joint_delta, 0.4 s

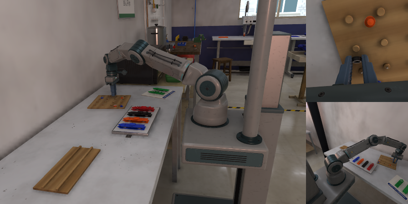R joints 20 68 -36 48 35 72 -45, 645 -379 29, 0 0 -100, 3 100 0, 17. Torso joints 486. Base. Camera 127 945 499, 18 -92 -36, -98 -18 -3

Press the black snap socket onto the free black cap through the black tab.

R508518502462500514514515 B500500500
